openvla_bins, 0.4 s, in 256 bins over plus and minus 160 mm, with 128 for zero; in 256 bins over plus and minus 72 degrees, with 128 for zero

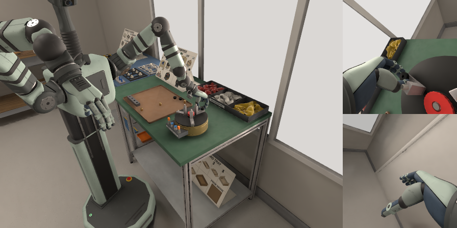R -192 10 571, 7 84 54, 81 27 -53, 81, tips 13 -10 103, 18 89 104, 3 89 105, -11 90 102. L 176 -39 1241, 7 84 54, -97 19 -16, 16, tips 14 -25 104, 19 -54 105, 5 -51 105, -9 -34 52. Base. Camera 762, -7 -84 -54

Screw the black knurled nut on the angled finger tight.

128 128 128 128 128 128 255 128 128 128 128 128 128 128 128 128 128 128 128 128 128 128 134 189 168 2 127 129 129 128 128 128 128 128 128 128 128 126 128 128 128
